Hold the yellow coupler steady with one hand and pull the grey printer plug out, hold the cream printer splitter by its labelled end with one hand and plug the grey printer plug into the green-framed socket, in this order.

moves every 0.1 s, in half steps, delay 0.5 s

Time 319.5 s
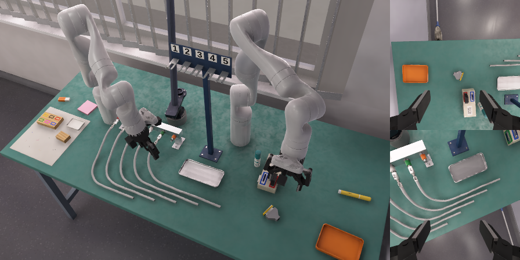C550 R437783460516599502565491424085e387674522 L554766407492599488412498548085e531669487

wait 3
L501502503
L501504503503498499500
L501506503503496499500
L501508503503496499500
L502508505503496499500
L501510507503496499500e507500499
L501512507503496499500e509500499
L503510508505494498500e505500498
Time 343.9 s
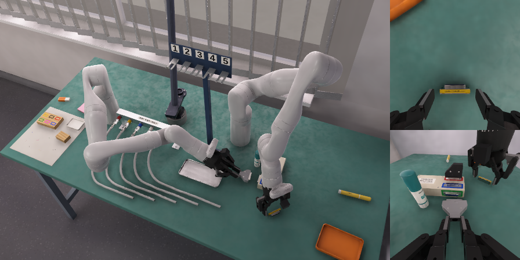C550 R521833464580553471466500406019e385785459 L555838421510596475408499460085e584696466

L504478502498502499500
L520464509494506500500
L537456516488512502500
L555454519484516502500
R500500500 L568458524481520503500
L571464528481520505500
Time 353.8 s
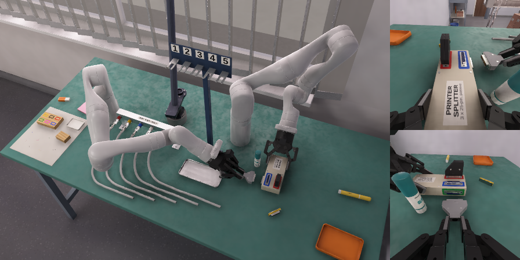C550 R527834462579553470465500406019e390785460 L566835471470558424407499536075e620716524

Re504502502 L501508503
L501510503
L501512503
hold
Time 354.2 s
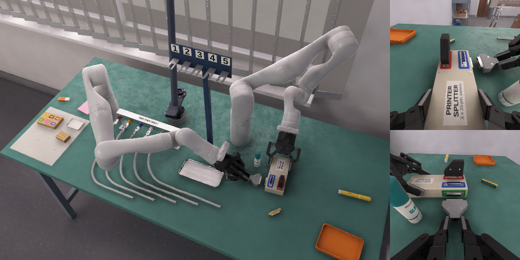C550 R533836461579553469464500407019e395786461 L568836470472557423406500534075e621718525

hold
R503500499
R505500498
R508500497500498500500
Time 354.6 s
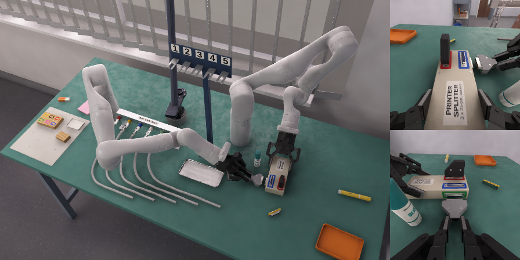C550 R533836460579553469464500407019e396786461 L568836470472557423406500534075e621718525

R508500497
R508500497
R507500499
R505500498
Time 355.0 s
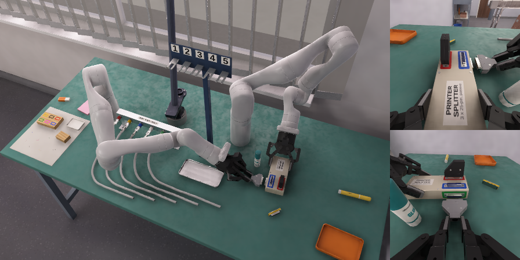C550 R534836460579553469464500407019e396786461 L568836470472557423406500534075e621719526

R503500497
R503500497
R505500498 L499510502503502499500
R508498497498500499500 L497510503504504502500
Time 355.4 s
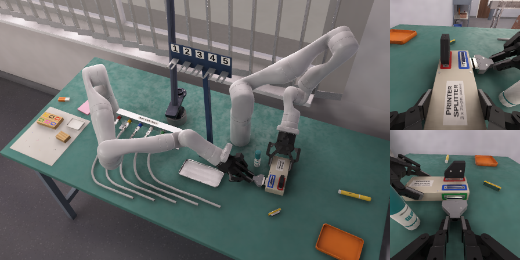C550 R535836460579553470465500406019e397785461 L568836470472556422406500534075e621719526

R510498496 L492510503504508502500
R515496495499500497500e507510503 L488510503504512502500
R518494494e511510505 L483510504502518501500
R520492493499500497500 L477510503501528498500
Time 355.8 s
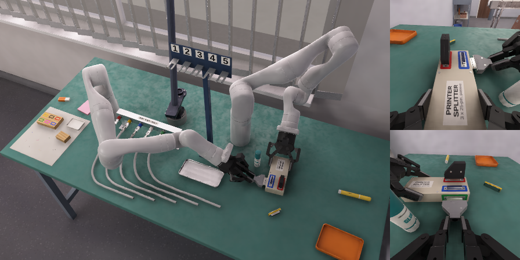C550 R536836459579553470465500406019e398785461 L568836470472557422406500534075e621719526

R525492493 L472508504500536496500
R525496493499500497500 L472506504500538496500
R523496492 L473506502500534496490
R520496493497500497500 L471506501499528497490
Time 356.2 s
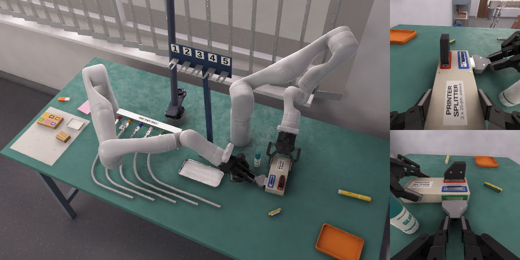C550 R537836459579553470465499406019e398786462 L568836470471556423406500535076e621718525

L471506501500524500490
L471506501499522502490
R520496493499500497500
hold
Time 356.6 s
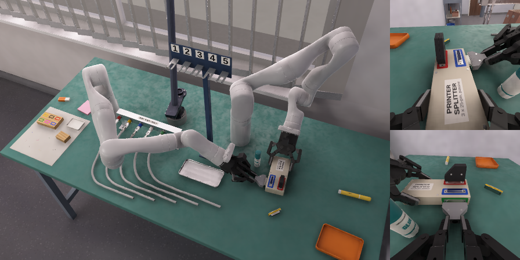C550 R538836459580552470465500406019e399785462 L568836470465558426411504546080e620716521

hold
hold
R520498493498498495500 L470506500499522502500
R521500492 L469508502
R519502491498496495500
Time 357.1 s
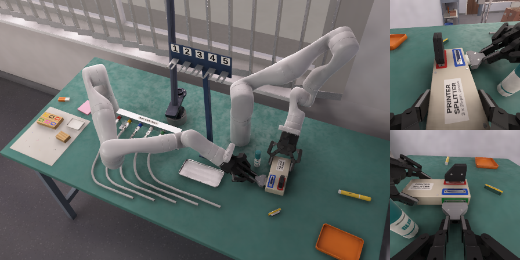C550 R538836459580552469465499406019e399786462 L568836470464558427412505547080e620715520

R519502491498496495500 L469510502499524502500
R520502493498502495500 L467510501499524502500
R519500497499508497500
R519500497500508500500
R517500496500504500500
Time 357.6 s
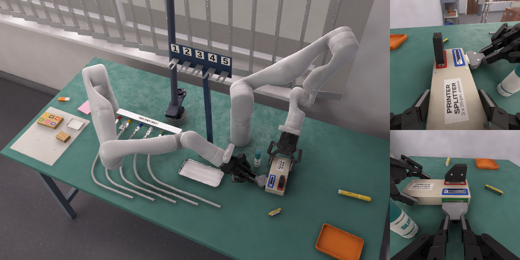C550 R538836458581550471466499406019e398787462 L568836470464558427412505547080e620715520

R518500494498498499500
R517500492499494497500e504500502
Re506500502
R516500494500500500500
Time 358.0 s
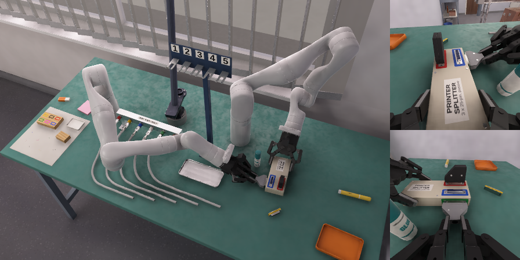C550 R539836459581549468463499407019e399790463 L568837470464558427412504547081e619715519

hold
hold
hold
hold
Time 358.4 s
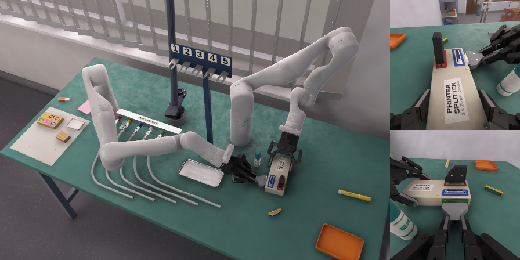C550 R539836458582548469465500406019e398790462 L568837470464558427412504547081e619715519

hold
R515500495 L473508502499516502500
R512500497 L478506501498510504500
R508500497499500497500 L484506502500500504500
R505502498e498518504 L491504501500492504500
R502502501499500497500 L497502501501488503500
R499502502 L506500502503486503490
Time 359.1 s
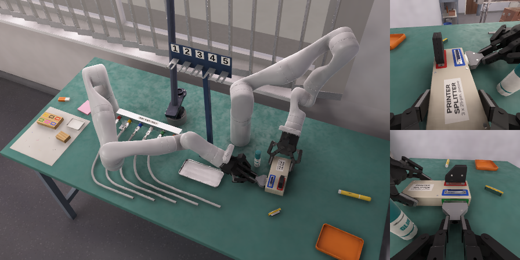C550 R539836458582549469465500406019e398790462 L568837470463558427412504548081e619715519

R497502503 L507500503503488503490
R495502502 L508500501502492501490
L507500499500494500490
L509500499500496500490
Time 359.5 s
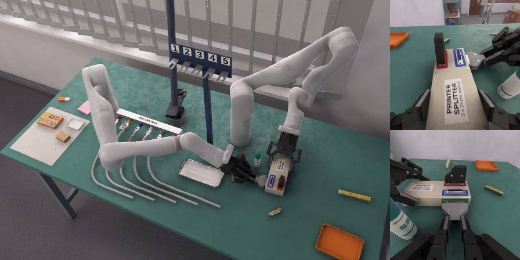C550 R539836458582547469465499406019e397792463 L568837470467557425409502541078e621717523

hold
hold
hold
R497502501500498500500 L504500502500496500500
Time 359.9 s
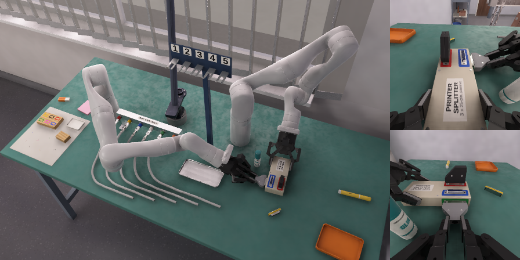C550 R539837458583547469465499406019e397793463 L568836470472558424406500535075e621717525

R498502499500498500531 L502500501500500500510
L500500500
hold
R500498500
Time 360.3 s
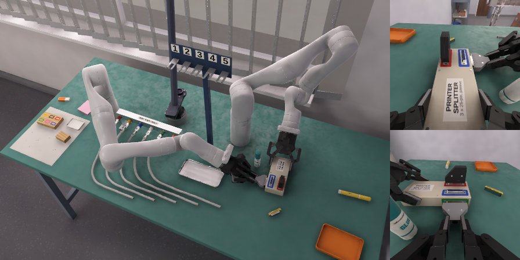C550 R539836458583547469465499406019e397793463 L568836470471558424407500536075e621717524

R502500501500500500500
hold
R499500502 L499498502
R495494502 L500490504
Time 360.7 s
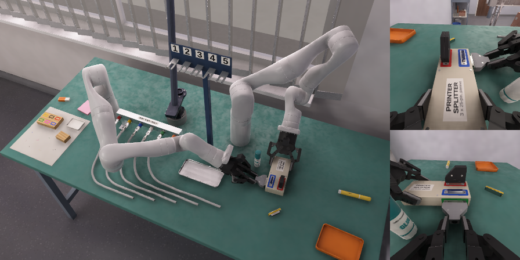C550 R538837458583547469465499406043e396793463 L569836470471558424407500536085e620717525

R490486504 L503478508
R481472505e485486494 L505456513
R475462509e478478491 L508438517
R467450510e475464487 L508426521
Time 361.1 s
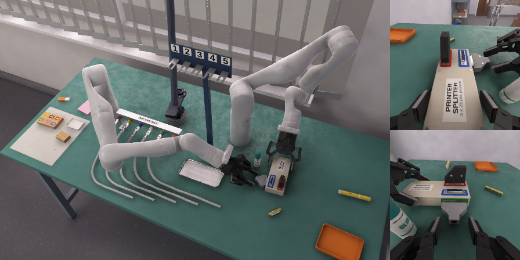C550 R539837458583547469465499406050e397793463 L568836471471558424407500536085e620717525

R463442515e472456488 L508422521
R461440514e472452488 L506438516
R464446513e474454489 L503460508
R475458509e481464494 L501480503
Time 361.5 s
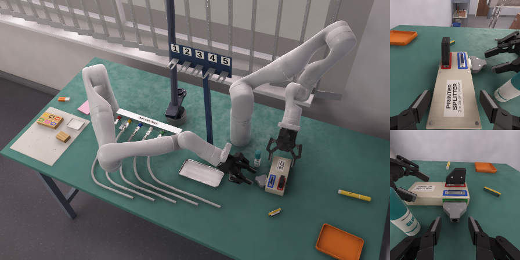C550 R535832460583546469465499406050e393790461 L569829473471558424406500535085e612705525

R484472506
R492488503
hold
hold
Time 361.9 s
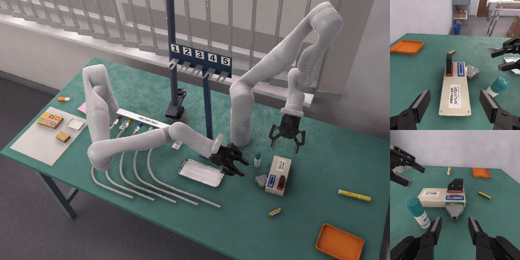C550 R527820463583546469465499406050e387780459 L571814477472558424406500535085e597690523

hold
hold
hold
hold
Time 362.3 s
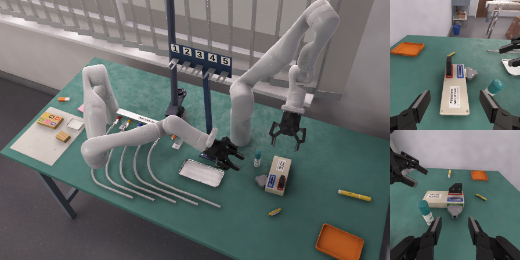C550 R524815464583546469465499406050e385777458 L571813477471558424406500535085e597689523

hold
hold
hold
hold
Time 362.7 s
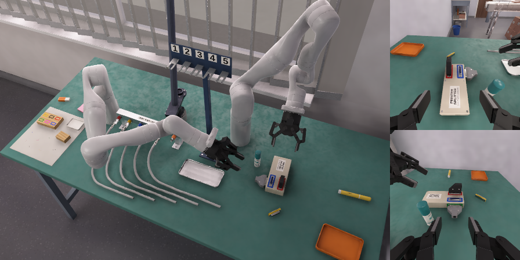C550 R524815464583547469465499406050e385777458 L571813477471558424407500536085e597689523

hold
hold
hold
hold
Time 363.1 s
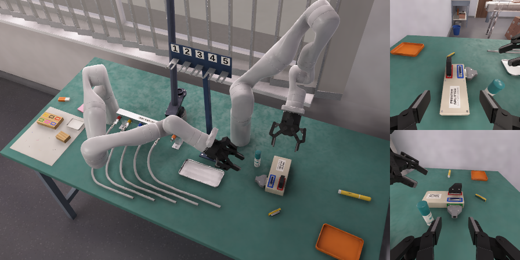C550 R524815464583547469465499406050e385777458 L571813477471558424407500536085e597689523

done
